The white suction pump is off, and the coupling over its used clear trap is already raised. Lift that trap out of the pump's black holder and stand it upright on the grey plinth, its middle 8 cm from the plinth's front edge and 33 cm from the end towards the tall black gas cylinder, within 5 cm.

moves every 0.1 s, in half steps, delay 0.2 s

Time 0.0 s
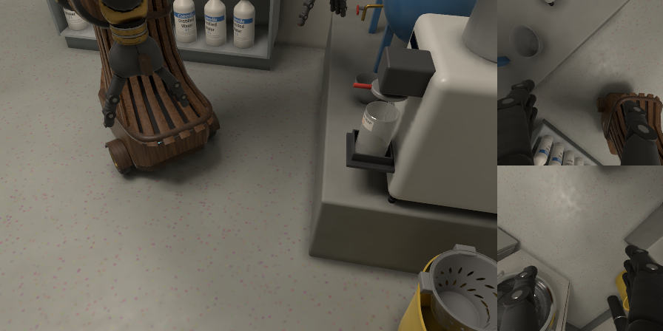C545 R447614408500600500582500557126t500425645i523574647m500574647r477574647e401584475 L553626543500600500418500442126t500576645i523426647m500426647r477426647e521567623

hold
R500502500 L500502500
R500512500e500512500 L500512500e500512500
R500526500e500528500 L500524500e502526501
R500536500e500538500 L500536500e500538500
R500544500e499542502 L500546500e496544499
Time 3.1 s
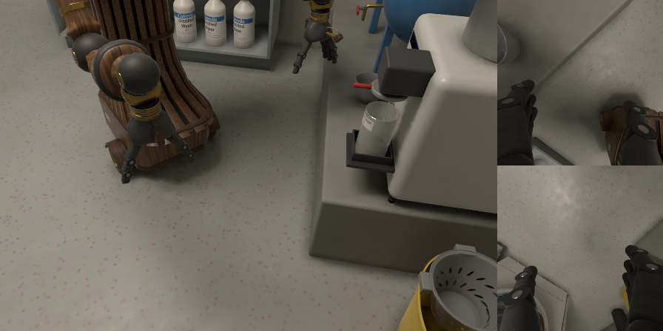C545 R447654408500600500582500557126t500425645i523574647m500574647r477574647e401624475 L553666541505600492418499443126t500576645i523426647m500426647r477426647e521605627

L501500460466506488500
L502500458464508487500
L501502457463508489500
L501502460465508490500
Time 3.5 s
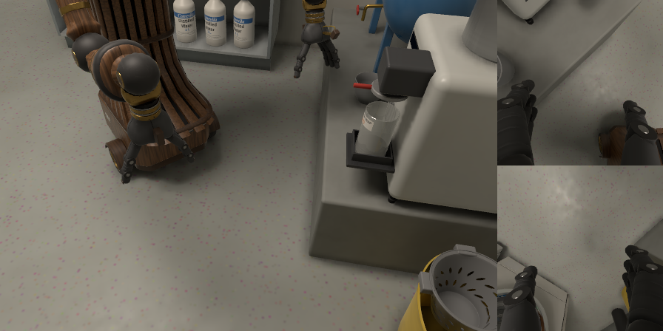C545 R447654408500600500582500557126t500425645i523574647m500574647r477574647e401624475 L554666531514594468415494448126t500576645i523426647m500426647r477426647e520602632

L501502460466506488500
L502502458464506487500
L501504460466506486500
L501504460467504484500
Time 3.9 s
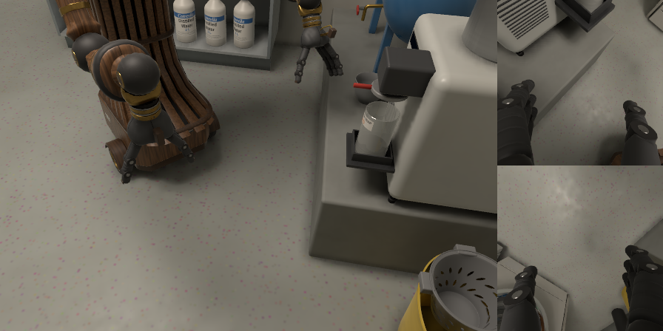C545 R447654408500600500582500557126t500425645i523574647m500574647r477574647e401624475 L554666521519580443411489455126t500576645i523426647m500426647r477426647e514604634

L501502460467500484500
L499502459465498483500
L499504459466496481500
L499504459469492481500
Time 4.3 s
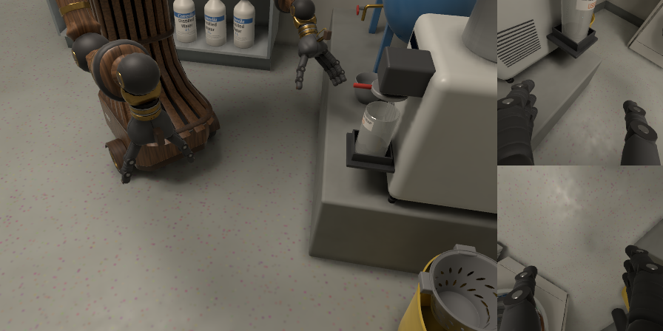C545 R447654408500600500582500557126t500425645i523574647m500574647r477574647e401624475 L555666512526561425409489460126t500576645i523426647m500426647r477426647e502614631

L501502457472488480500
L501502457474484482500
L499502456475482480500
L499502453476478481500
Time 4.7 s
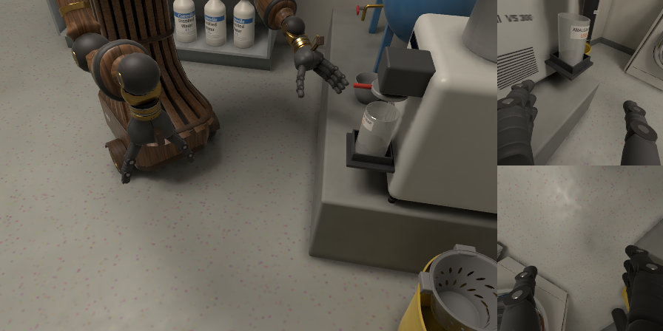C545 R447654408500600500582500557126t500425645i523574647m500574647r477574647e401624475 L555667502539537416411493455126t500576645i523426647m500426647r477426647e488625621

L498504450478476483500
L501504447481474482500
L502502443484470485500
L502502440488468486500
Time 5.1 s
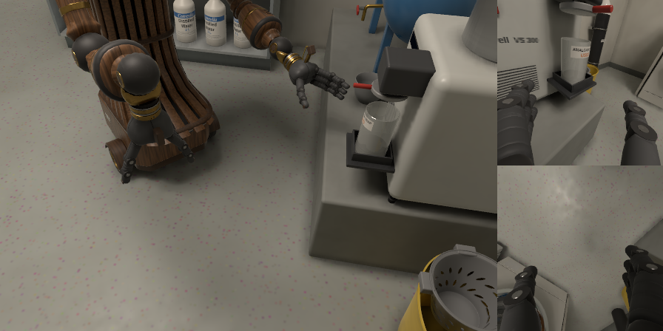C545 R447654408500600500582500557126t500425645i523574647m500574647r477574647e401624475 L555667491557516420419497442126t500576645i523426647m500426647r477426647e474633603

L502504440490470487500
L500502449495476491500
L500500462498482493500
L499500479500490497500
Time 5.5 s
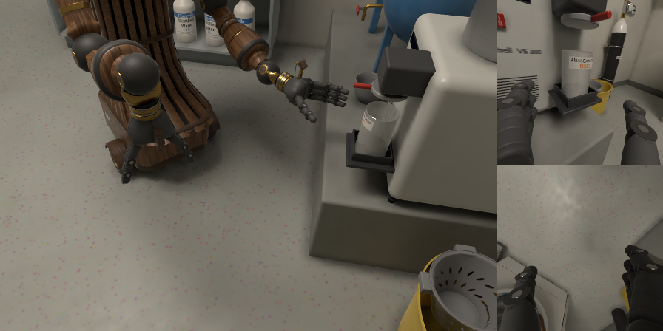C545 R447654408500600500582500557126t500425645i523574647m500574647r477574647e401624475 L556667477576501435435499424126t500576645i523426647m500426647r477426647e466636581

hold
hold
L502500501500500500500
hold
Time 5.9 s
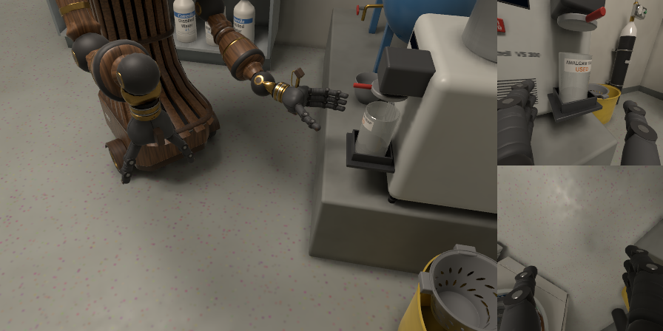C545 R447654408500600500582500557126t500425645i523574647m500574647r477574647e401624475 L556667475579500439439500421126t500576645i523426647m500426647r477426647e466636577

L503498500
L513498493500498500500
L531498484500496500500
L554498471500494500500
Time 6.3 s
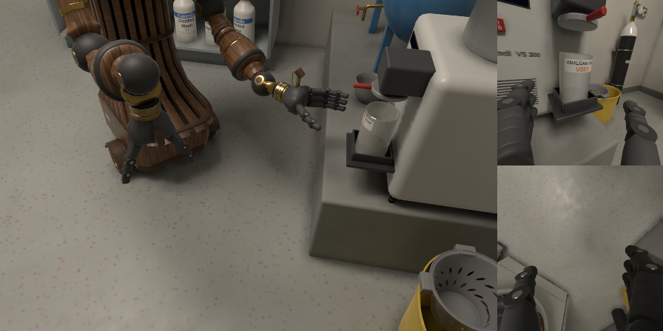C545 R447654408500600500582500557126t500425645i523574647m500574647r477574647e401624475 L558667474580500440440500420126t500576645i523426647m500426647r477426647e467636576

L568498462500492500500
L573496459500490500500
L571496459502490501500
L561498462502492501500
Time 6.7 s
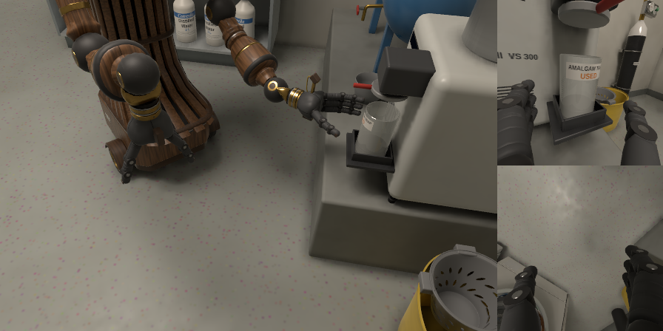C545 R447654408500600500582500557126t500425645i523574647m500574647r477574647e401624475 L572667467583499444444500417126t500576645i523426647m500426647r477426647e479635565

L550500466502492501500
L540500473502494501500
L529498482500496500500
L515498491
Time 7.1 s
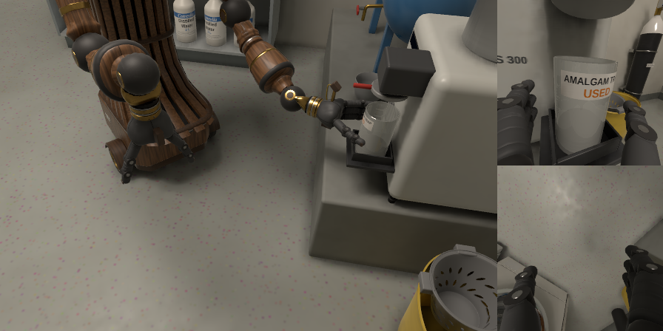C545 R447654408500600500582500557126t500425645i523574647m500574647r477574647e401624475 L584666459586500449449500414126t500576645i523426647m500426647r477426647e489630553

hold
L500500500
hold
Lt500496500i500504500m500504500r500504500
Lt500488500i500512500m500512500r500512500
Lt500488500i500512500m500512500r500512500
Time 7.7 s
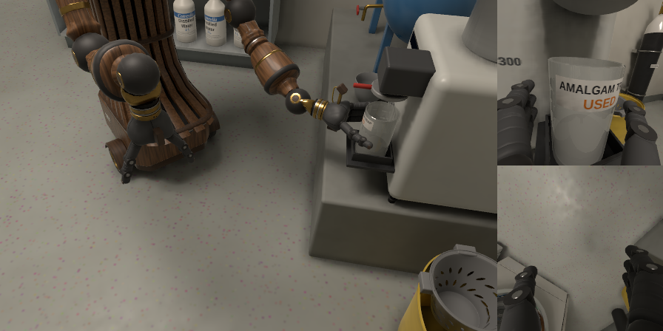C545 R447654408500600500582500557126t500425645i523574647m500574647r477574647e401624475 L586666458586500450450500414126t500576645i523426647m500426647r477426647e491629550

Lt500490500i500511500m500511500r500511500
Lt500493500i500511500m500511500r500511500
Lt500494500i500511500m500511500r500511500
Lt500494500i500511500m500511500r500511500
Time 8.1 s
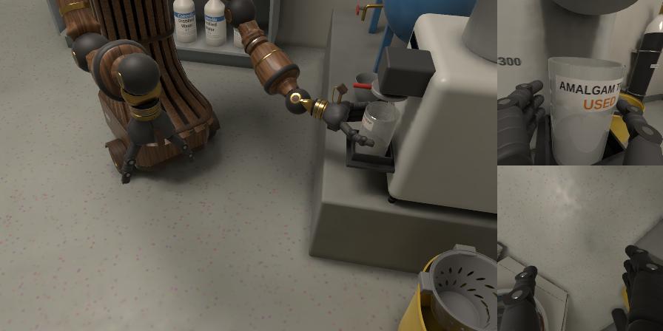C545 R447654408500600500582500557126t500425645i523574647m500574647r477574647e401624475 L586666458586500450450500414105t500563645i523440647m500440647r477440647e491629551

Lt500493500i500511500m500511500r500511500
Lt500492499i500510500m500510500r500510500
Lt500491499i500504500m500504500r500504500
Li500498500m500504500r500504500
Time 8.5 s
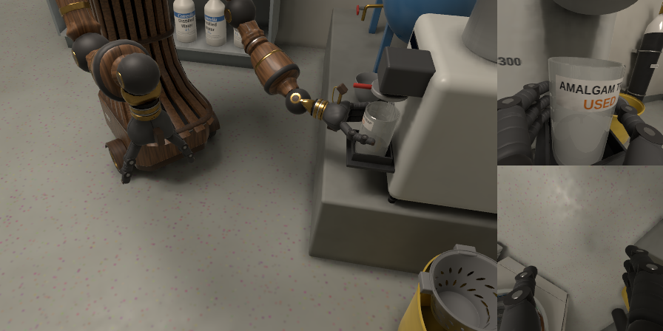C545 R447654408500600500582500557126t500425645i523574647m500574647r477574647e401624475 L586666458586500450450500414083t500555646i523455647m500455647r477455647e491629551

Lt500490501i500506500m500506500r500506500
Lt500477500i500514499m500513499r500513499
Lt500465496i500519497m500519497r500519497
L500496500i500518498
L500486500t500462494i500522497m500523497r500523497
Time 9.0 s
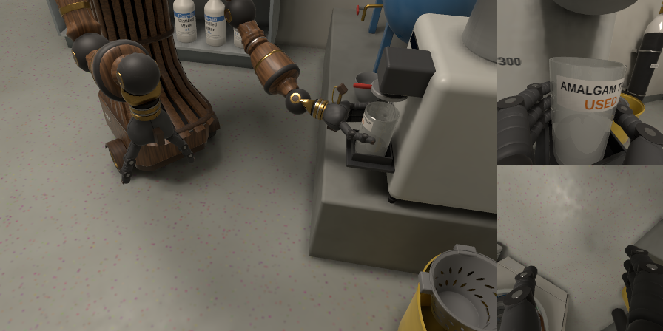C545 R447654408500600500582500557126t500425645i523574647m500574647r477574647e401624475 L586666458586500450450500414078t500552645i523457647m500457647r477457647e491629551

L500474500t500463494
L500462500
L500454500
L500458500
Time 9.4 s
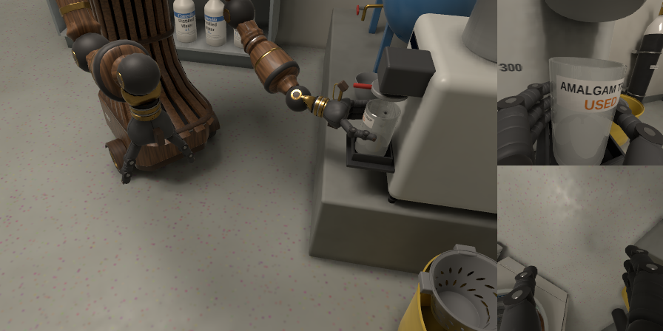C545 R447654408500600500582500557126t500425645i523574647m500574647r477574647e401624475 L586661458586500450450500414077t500552645i523457647m500457647r477457647e490630553

L497470500
L498482499
L500492500
hold
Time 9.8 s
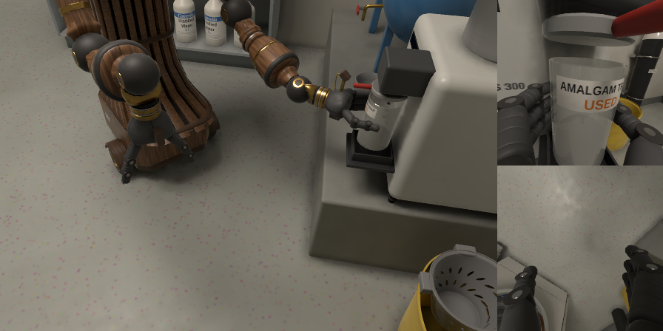C545 R447654408500600500582500557126t500425645i523574647m500574647r477574647e401624475 L586655458586500450450500414077t500552645i523457647m500457647r477457647e488631555

hold
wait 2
L500498516500498500500
L500498533
L499498550500498500500
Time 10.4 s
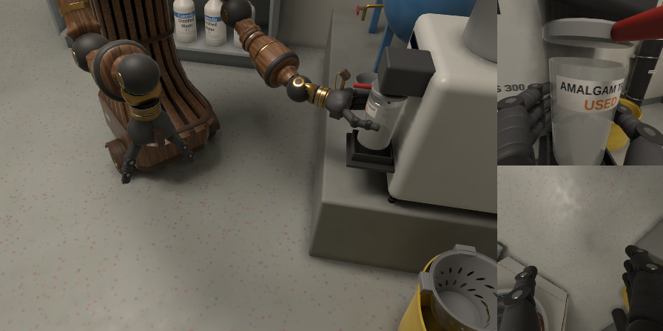C545 R447654408500600500582500557126t500425645i523574647m500574647r477574647e401624475 L586655459587500450450500413077t500552645i523457647m500457647r477457647e488631556

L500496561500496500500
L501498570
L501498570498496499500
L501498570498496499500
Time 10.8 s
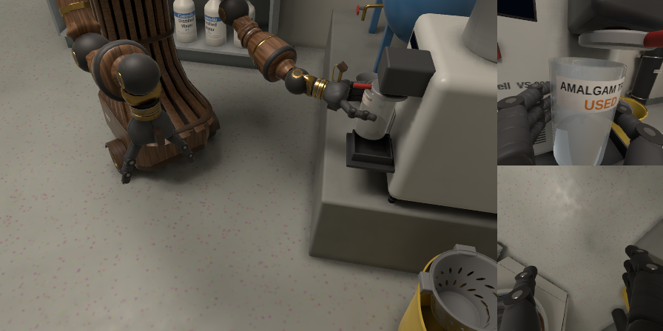C545 R447654408500600500582500557126t500425645i523574647m500574647r477574647e401624475 L586656474588500452452500412077t500552645i523457647m500457647r477457647e486634568

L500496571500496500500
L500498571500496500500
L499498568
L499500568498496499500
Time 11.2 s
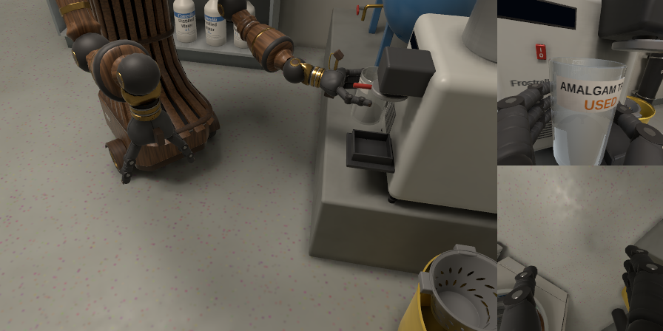C545 R447654408500600500582500557126t500425645i523574647m500574647r477574647e401624475 L586655488589500454454500411077t500552645i523457647m500457647r477457647e484635582

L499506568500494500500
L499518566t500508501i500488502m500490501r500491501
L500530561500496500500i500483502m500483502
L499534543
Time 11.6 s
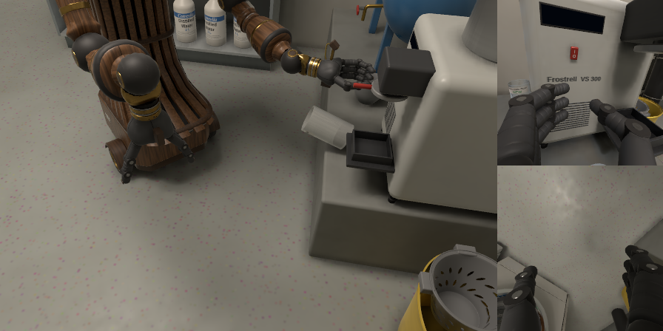C545 R447654408500600500582500557126t500425645i523574647m500574647r477574647e401624475 L586657503590500457457500410029t500522642i523474645m500475645r477475645e484634595

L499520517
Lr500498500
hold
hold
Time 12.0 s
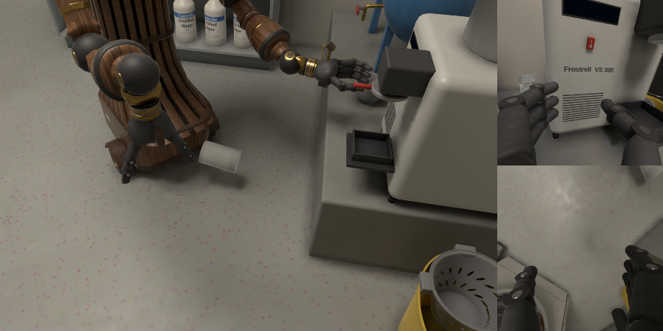C545 R447654408500600500582500557126t500425645i523574647m500574647r477574647e401624475 L586662509591500458458500409065t500542645i523459646m500460646r477459647e484634598

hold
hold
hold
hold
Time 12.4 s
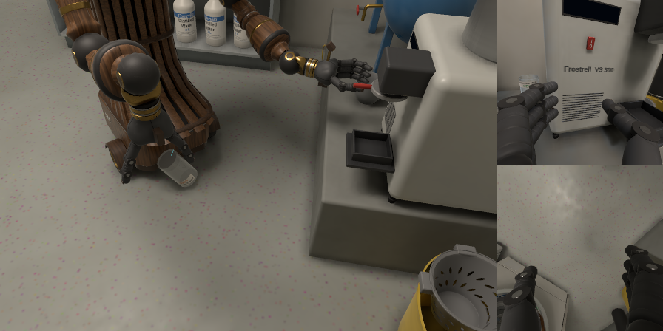C545 R447654408500600500582500557126t500425645i523574647m500574647r477574647e401624475 L586662509591500458458500409065t500542645i523459646m500459646r477459647e483634598

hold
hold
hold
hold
